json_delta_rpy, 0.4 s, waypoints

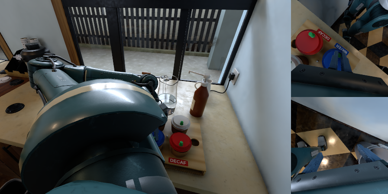R 91 -360 487, 0 -1 -100, 2 -100 1, 110. L 200 381 985, -4 -43 -90, -99 11 -1, 11. Base. Head 70 36. Camera 57 80 1419, 28 76 -59, 94 -34 0

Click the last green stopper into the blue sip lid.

{"right": {"position": {"x": 0.2, "y": 0.4, "z": 0.6}, "rotation": {"roll": -0.1, "pitch": 0.1, "yaw": 0.0}}, "left": {"position": {"x": 0.2, "y": 1.0, "z": -0.7}, "rotation": {"roll": 0.5, "pitch": 0.0, "yaw": 0.7}, "grip": 0.22}, "base": {"forward": -0.1, "left": 0.1, "turn_left": 0.0}, "head": {"pan": -0.3, "tilt": 0.0}}
